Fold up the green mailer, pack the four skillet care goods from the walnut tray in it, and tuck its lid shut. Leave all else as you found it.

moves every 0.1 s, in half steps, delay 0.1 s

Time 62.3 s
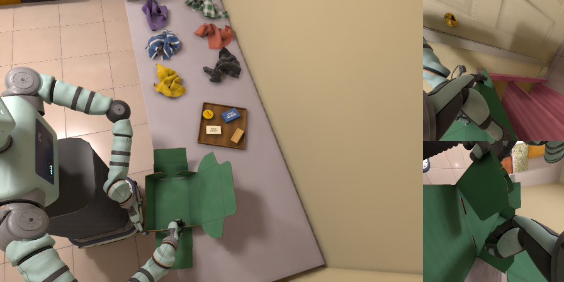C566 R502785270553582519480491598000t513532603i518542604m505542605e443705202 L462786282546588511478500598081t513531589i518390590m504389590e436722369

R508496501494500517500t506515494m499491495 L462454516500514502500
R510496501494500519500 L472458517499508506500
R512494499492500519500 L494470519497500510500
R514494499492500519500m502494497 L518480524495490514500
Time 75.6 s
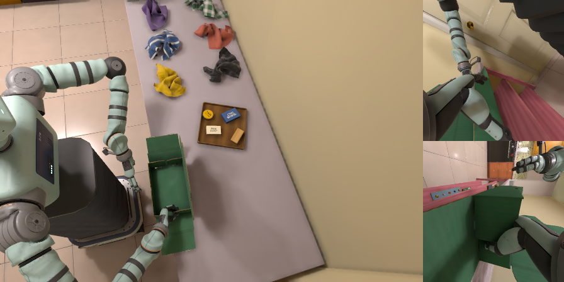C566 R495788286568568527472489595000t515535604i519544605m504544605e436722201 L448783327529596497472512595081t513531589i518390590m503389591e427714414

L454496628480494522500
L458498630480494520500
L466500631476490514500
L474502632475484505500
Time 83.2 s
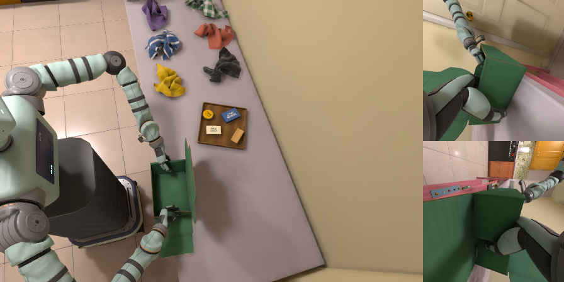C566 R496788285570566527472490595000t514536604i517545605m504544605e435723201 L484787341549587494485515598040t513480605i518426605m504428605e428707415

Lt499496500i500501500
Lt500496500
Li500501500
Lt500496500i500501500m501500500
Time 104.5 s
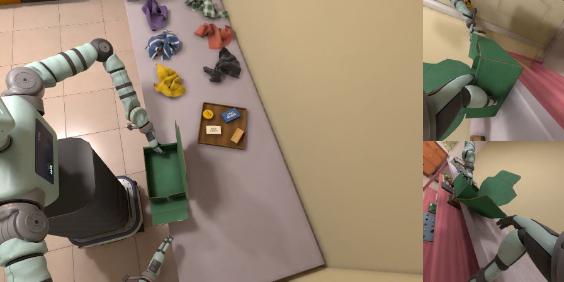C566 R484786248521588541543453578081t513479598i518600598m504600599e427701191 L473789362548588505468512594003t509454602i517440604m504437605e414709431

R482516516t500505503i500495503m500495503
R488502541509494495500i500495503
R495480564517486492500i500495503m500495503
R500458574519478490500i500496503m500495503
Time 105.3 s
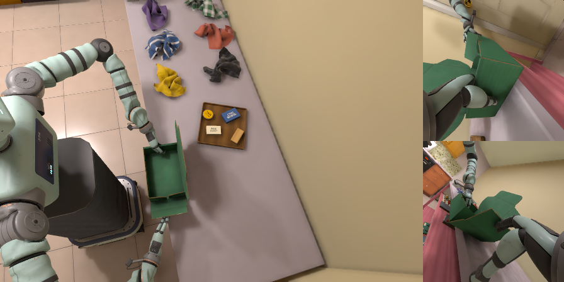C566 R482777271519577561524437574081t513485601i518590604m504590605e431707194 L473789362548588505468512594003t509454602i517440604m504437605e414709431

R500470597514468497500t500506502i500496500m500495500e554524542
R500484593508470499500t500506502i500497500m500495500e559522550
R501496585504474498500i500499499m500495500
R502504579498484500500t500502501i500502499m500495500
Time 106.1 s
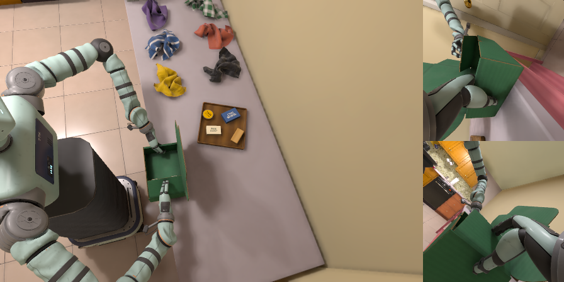C566 R483773305498576565499435576068t513497605i517579607m504578605e451713212 L473789362548588505468512594003t509454602i517440604m504437605e414709431

R507522507464496494500t500505500m500495500
R508524505469496493500
R506524503475496489500t500504500m499495500
R504524500479498488500t500504500m499495500
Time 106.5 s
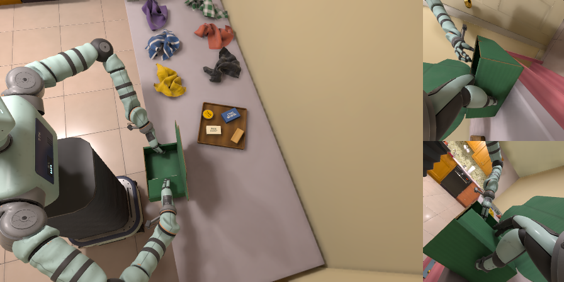C566 R484778307500590544494456590066t513502605i517586605m504575605e458705218 L473789362548588505468512594003t509454602i517440604m504437605e414709431

R502522500481498486500t500504500m499500500
R500518500482498484500t500504500
R500516498482498482500t500504500m500502500
R498514500480498480500t500504500
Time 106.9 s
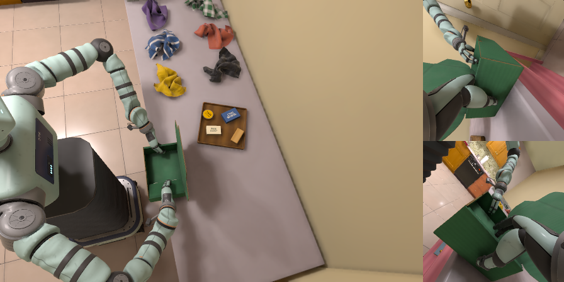C566 R485784306509595530489471595061t513507605i517587605m503574605e461701222 L473789362548588505468512594003t509454602i517440604m504437605e414709431

R498510500480500480500
R496506498482502480500t500503500m500500501
R496504496484502480500t500503500
R496504496490500481500t500503500
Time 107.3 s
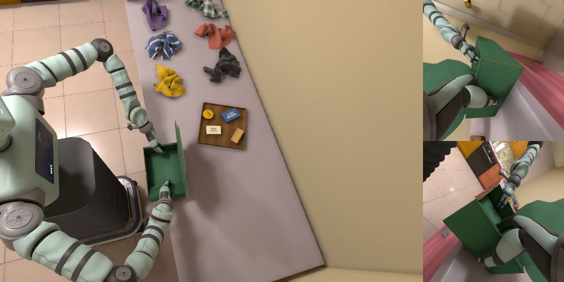C566 R486786305524595517485486598059t513510605i517587605m503576605e463697226 L473789362548588505468512594003t509454602i517440604m504437605e414709431

R496502496496500481500t500503500m501500500
R499500494502500484500
R497500492505498488500t500502500m501500500
R497500492509498491500t500502500m501500500
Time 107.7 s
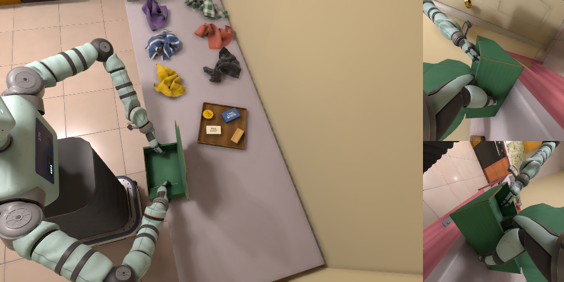C566 R486787304537592514484492598057t513513605i517587605m503579605e462697225 L473789362548588505468512594003t509454602i517440604m504437605e414709431

R499500492509498491500t500502500
R499500492509496493500t500502500m500499500
R499498492508496497500t499502500m500499500
R501498490506498499500m500499500
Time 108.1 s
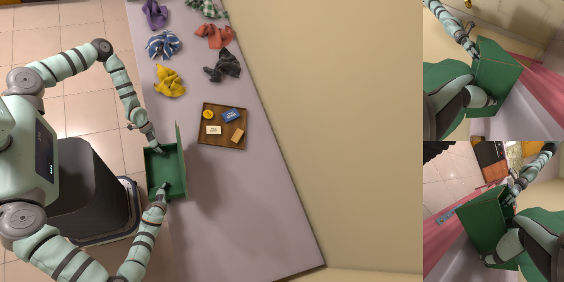C566 R486787303543588520481487597056t513515605i517587605m504582605e458704218 L473789362548588505468512594003t509454602i517440604m504437605e414709431

R501498492t500502500m500499500
Rt500502500m500499500
Rt500502500m500499500
Rt500502500m500499500 Lt508472482m500510497
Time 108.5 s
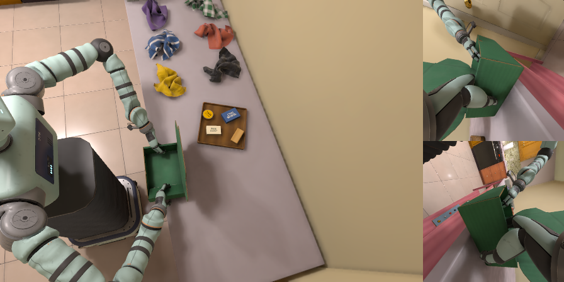C566 R486787302543587523480484597055t513518605i517588605m504584605e455706215 L473789362548588505468512594003t509454602i517440605m504437605e414709431

Rt500502500
Rt500502500
Rt500502499
R500500500502498500500i500499500
R500500498506496501500t500502500
R498498498506496501500t500500501
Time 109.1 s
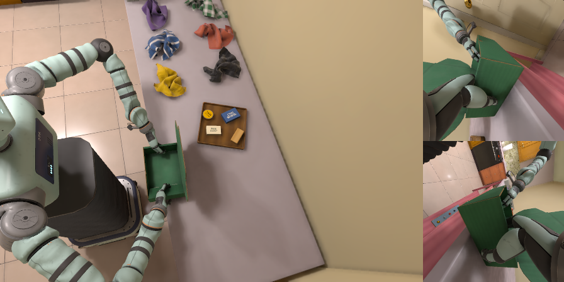C566 R486787302543587525479483596052t513521604i517587605m503584605e455706215 L473789362548588505468512594003t509454602i517440605m504437605e414709431

R498498498508496501500
Rt500502500i501501500
hold
Rt500503500
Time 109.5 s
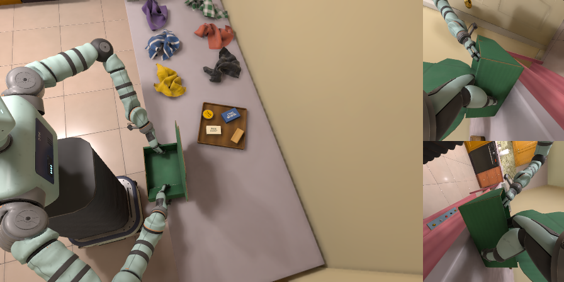C566 R486787302542586529477478595051t513522605i517587605m503583605e452710213 L473789362548588505468512594003t509454602i517440605m504437605e414709431

Rt500503500
hold
hold
Rt500502500
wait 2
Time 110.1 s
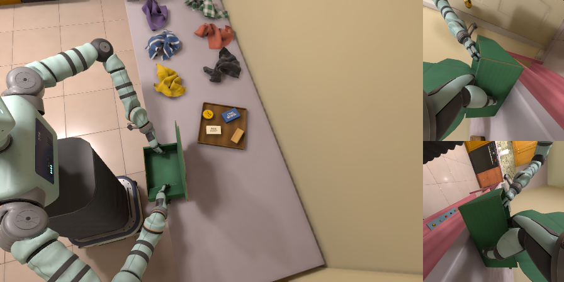C566 R486787302542586530477478595047t513526605i518588605m503584605e452711213 L473789362548588505468512594003t508454602i517440605m504437605e414709431

Rt499502500
Rt499503500
hold
Rt500503499
Rt500503500
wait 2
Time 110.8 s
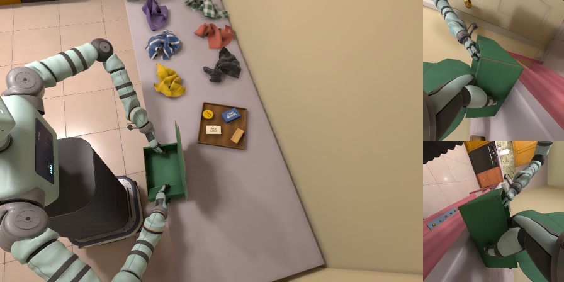C566 R486787302542586530477478595043t513531605i518588605m503584605e452711213 L473789362548588505468512594003t508454602i517440605m504437605e414709431

R500498502498502502500t500503500
R500498502496504504500t500502500
R500498504494504503500t501512495i500491503m500494501
R500498504494502503500t503524487i499481503m500489500
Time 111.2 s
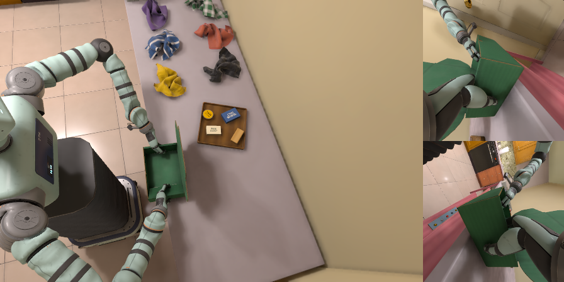C566 R486787302541587527479480596041t513532605i518588605m503584605e453709213 L473789362548588505468512594003t508454602i517440604m504437605e414709431

R500498504496502504500t505533479i499473503m500485499
R497498506496502504500t505530481i499479502m500489499
R497496508494502503500t505528483i500485500m500492499
R497494510493502505500t505526484m500495500
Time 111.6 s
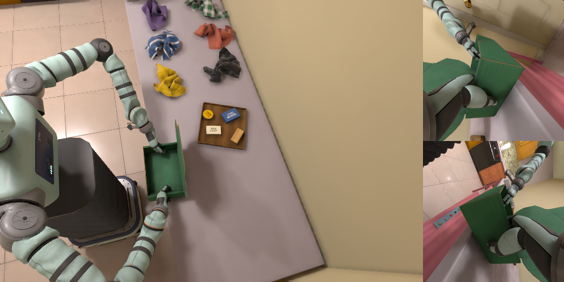C566 R486788301539589523482483597020t512540601i517572608m503572605e456706216 L473789362548588505468512594003t508455602i517440604m504437604e413709432

R497496510495502506500i500488500m500496500
R497496508496502504500
R497496508494500503500
R497496508493500505500 Lt509470481
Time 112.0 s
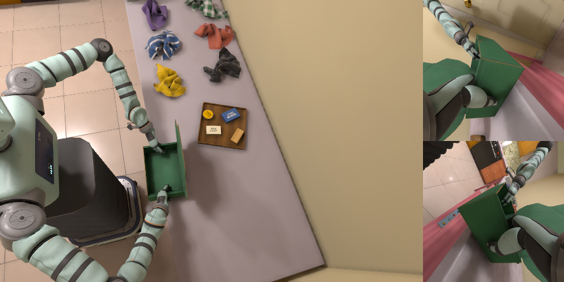C566 R486787301537591518484487598020t512540602i518572608m503572605e458701219 L473789363548588506468512594003t508455602i517440604m504437604e413709432

R497496510493502505500t505526484
R497498510494502503500
R499498508494502503500
R499496508494502503500
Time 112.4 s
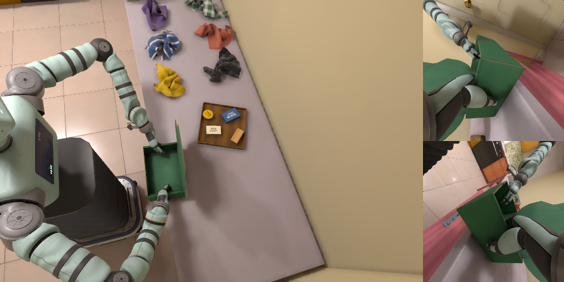C566 R486788301534593514486491598020t512539602i518572608m503571605e461698223 L473789362548588506468512594003t508455602i517441604m504438604e413709432

R497496508496500504500t505528483i499487498m500494499
hold
hold
hold
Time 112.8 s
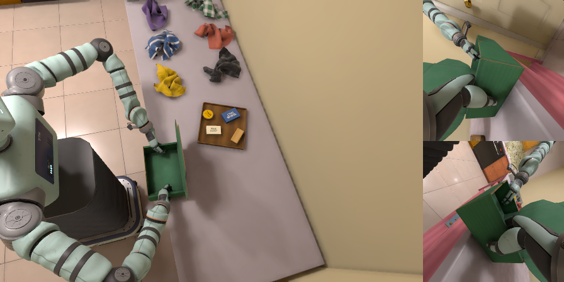C566 R486787302532594512486492599020t512539603i517572607m503571605e462695225 L473789363548588506468511594003t508455602i517441604m504438604e413709432

R498498504492502503500
R498500502483504506500
R500500502479506508500t505527484
R500500502477506506500
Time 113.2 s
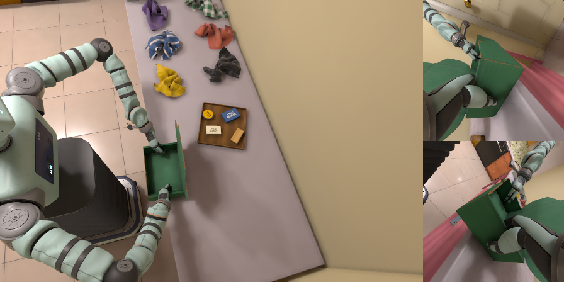C566 R486788301530595504488499599020t512540602i517573607m503572604e465691230 L473789362548588506468511594003t508455602i517441604m504438604e413709431

R500502500479506506500t505527484i500484499m500491500
R502502496483506504500
R503502494496502504500
R501500492508498503500
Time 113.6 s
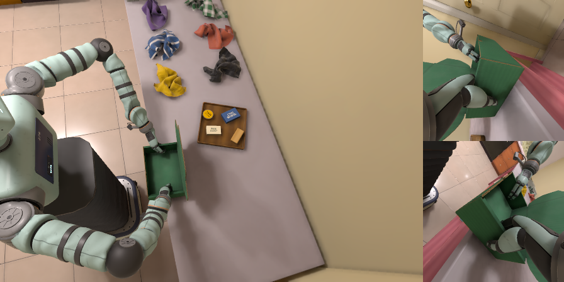C566 R486787301527596493491510599020t513541603i517574606m503573604e468682241 L473789363548588505468512594003t508455602i517440604m504437605e414709431

R501500490514496501500i500483499m501489499
R501500490518496502500
R501498490518496500500t504525485i500482498m500488498
R501498492518496498500
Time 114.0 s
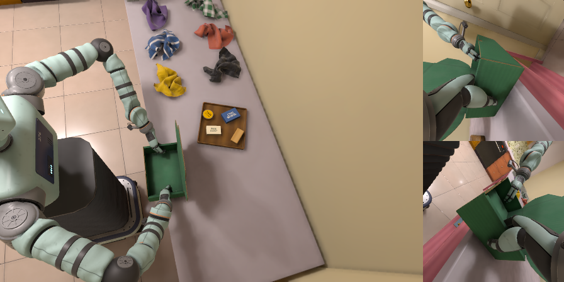C566 R487787300525597506488497599016t513544602i517573606m504573605e465689231 L473789362548588506468512594003t508455602i517440604m504437605e414709431

R498498496515496495500t503522488i500482497m500488498
R498498498511496493500t503521489i500483497m500488498
Rt502519491
Rt501514494i500492499m500494500
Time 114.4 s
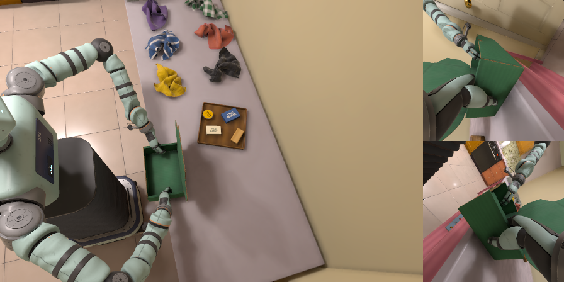C566 R487788299528595515485489598007t514547602i518566605m504567604e461696222 L473789362548588505468512594003t508454602i517440604m504437605e414709431

R498496500502500498500t501515493
R498496500t501516492i500491498m500493499
hold
R500496500
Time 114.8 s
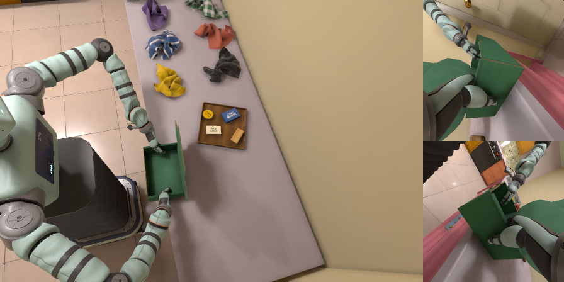C566 R487788299529595515485489598005t514547603i518564605m503565605e460697222 L473789362548588505468512594003t508454602i517440604m504437605e414709431

R506496501503498494500 L500506498502498500500
R510496499501496486500 L500506496502496500500
R512498497502496484500 L500506496502494500500
R514498497504496484500 L502506496500494500500
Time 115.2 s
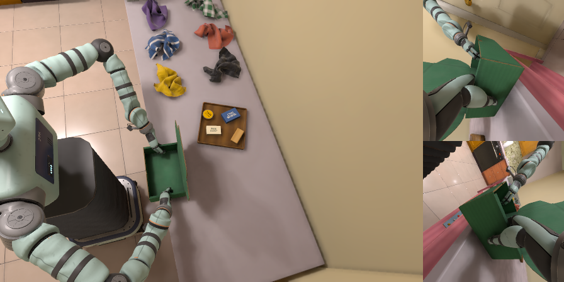C566 R489787299534593516483490598005t514547602i518564605m503565605e460698221 L473789362547588507466511593003t508454602i517440604m504437605e414709431

R514498499504494484500t501517491i500490498m500492498 L502506496500494498500e507508493
R512498499501494486500t501520488i500487497m500490497 L502506498502494498500e507506493
R506504499501498490500t502523486i499485497m500489497
R502510500t502524485i499485496 L500506500
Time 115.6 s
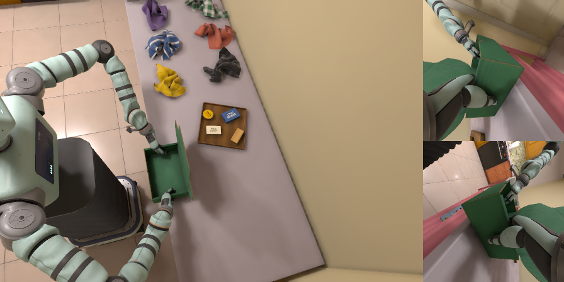C566 R492788299543589518478491597004t514547602i518563604m503565605e459701219 L474789361547588509462512592003t508454602i517440605m504437605e415710430

R500514500
R500518500m501489497
R500520500t506529480i500484497
R500522500
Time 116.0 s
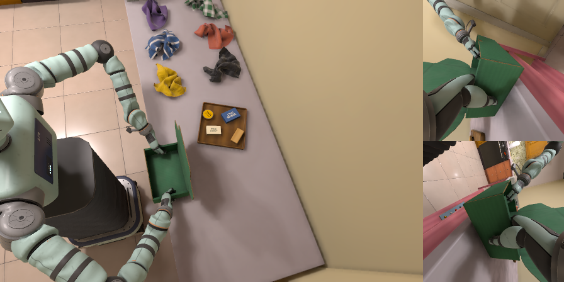C566 R492788299544588518479491597003t512547602i517562604m503564605e458703219 L473789361547588509461512592003t508454602i517440605m504437605e415710430

R502522500
R502524500
hold
R502524500
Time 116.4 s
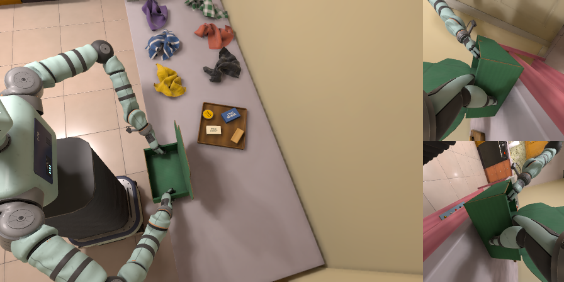C566 R492789299544588518479490597003t511547602i517562604m504564605e458703219 L473789361547588509461512592003t508454602i517440605m504437605e415710430

hold
R502524498
hold
hold
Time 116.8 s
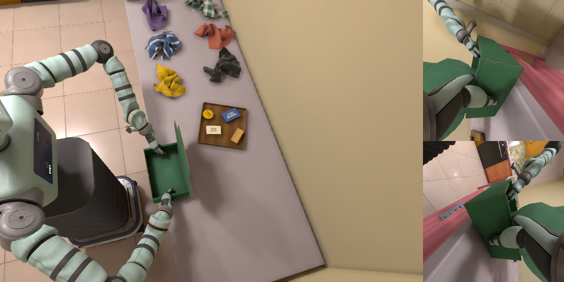C566 R492789299544588518480490597003t510547602i518562604m504564605e458704219 L473789361547588509461512592003t508454602i517440605m504437605e415710430

hold
R502516500
R502508500
R502502500 Lt510471481
R502498500
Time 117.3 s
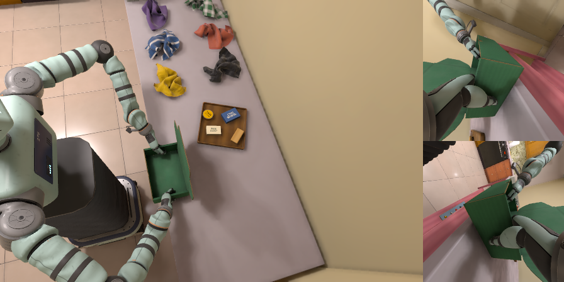C566 R492789299544588517480491597003t511547602i518562605m504564605e458703219 L473789361547588509461512592003t508454602i517440605m504437605e415710430

R500498500
hold
R498498500
hold
B501500499
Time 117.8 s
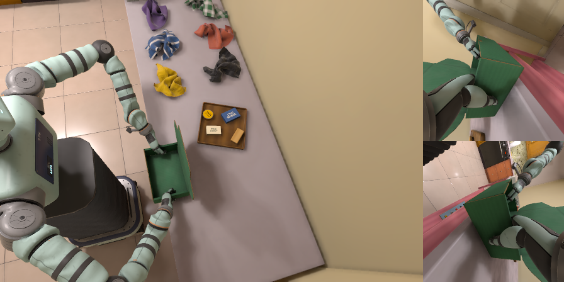C566 R492789299544588517479491597003t511547602i518562605m504564605e459702219 L473789361547588509462512592003t509454602i517440605m504437605e415710430

B505502491
B514505476
B524507459
B532509447
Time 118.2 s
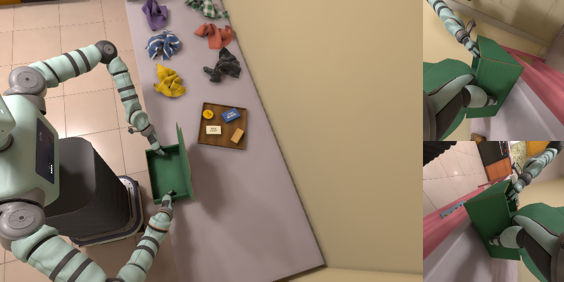C566 R493789296545588516482491598003t512547602i518562605m504564605e458703218 L477789358548587507465511593003t509454602i517440605m504437605e421710430

B536511439
B538512436
B537511437
B532510444
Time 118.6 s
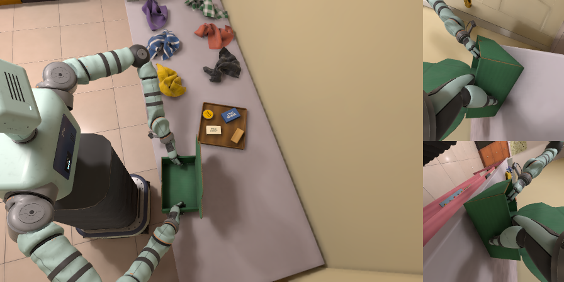C566 R503789282547588507500492600003t512547602i518562605m504564605e453702211 L498789347548588498482512598003t509454602i517440605m504437605e455710427

B525508456
B517505472
B507502489
hold
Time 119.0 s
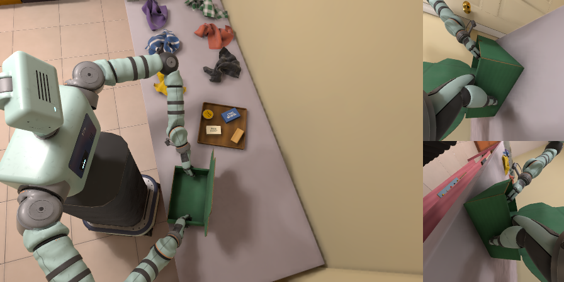C566 R508789270547588501514491599003t511547602i518562605m504564605e448702207 L512789335547588492496512599003t509454602i517440605m504437605e480710420

Rt506529480
hold
hold
hold
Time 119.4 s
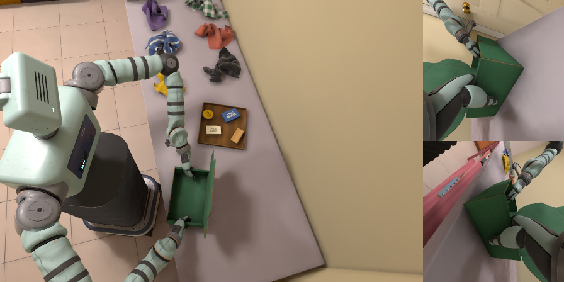C566 R507789270547588501514491599003t511547602i518562605m504564605e448702207 L511789334547588492496512599003t509454602i517440605m504437605e481710420

R502498504500500500500t503516492i499492499m500495499 L502498500500500500500t504484492i500510498m500505499
R499494506t501500500i500500501m500499500 L500494496t499500500i500501500m500501500
R497478514t500499500i500501500m500501500 L497476492500500500500t500501500i500499500m500499500
R496456520502498502500t500499500i500502500m500502500 L491450487500500504500t500501500i500498500m500498500
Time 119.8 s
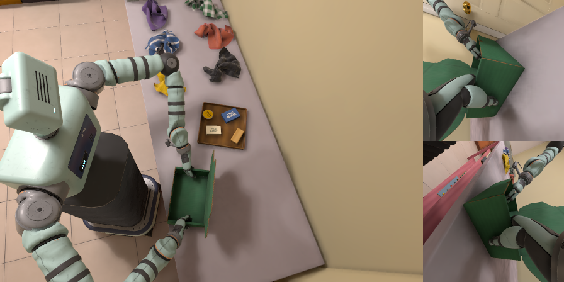C566 R507789270547588500515492599005t511545603i518563605m504564605e449701207 L512789334547588492496512599005t509456603i518440605m504437605e481710420

R494436515501500508500t500501499i500503500m500503500 L489428489501500510500t501499499i500497500m500497500
R493424509503500514500t501503498i500503500m500503500 L490418497502500516500t501497498i500496500m500496500
R494426503506504521500t502490499i500508500m500508500 L495430506502500516500t503509498i500491500m500491500
R494436495510508523500t503481498i500510500m499509500 L500448516501500514500t505520497i500486500m500487500
